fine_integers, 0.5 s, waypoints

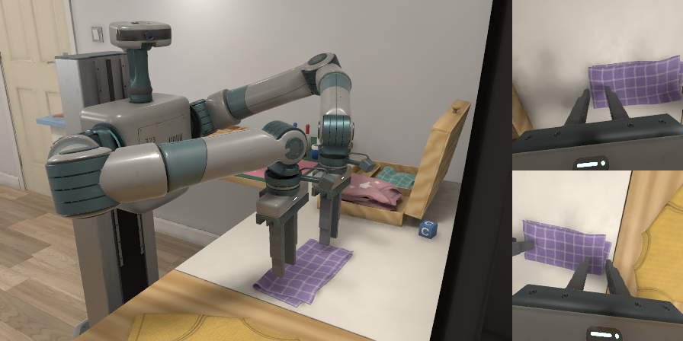R 613 -196 67, 0 5 -100, 0 -100 -5, 38. L 623 14 38, 0 -5 -100, 0 -100 5, 38. Base. Camera 980 -897 549, -49 80 -33, 85 52 -1
61349,-19589,6730,-30909,-32,21,3818,62305,1375,3793,30933,47,27,3810,0,0,0

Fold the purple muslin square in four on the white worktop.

61352,-19581,6726,-30915,-37,28,3818,62224,1161,1448,30873,94,58,3810,-1,-1,-1
